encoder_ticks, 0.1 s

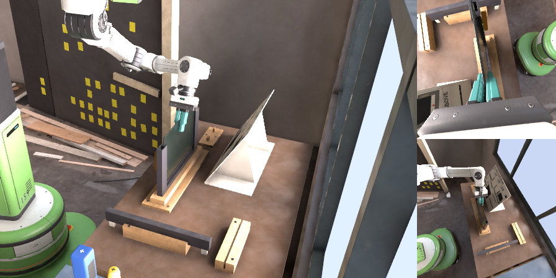R joints -82 54 97 115 -78 -90 -110, 643 -2 229, -11 -42 -90, -97 25 0, 8. Torso joints 537. Base. Camera 821 -1299 970, -4 86 -51, 99 8 6
1114,2660,3154,3356,1156,1018,795,8,537,0,0,2048

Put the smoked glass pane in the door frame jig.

1107,2650,3172,3341,1173,1030,811,0,538,0,0,2048
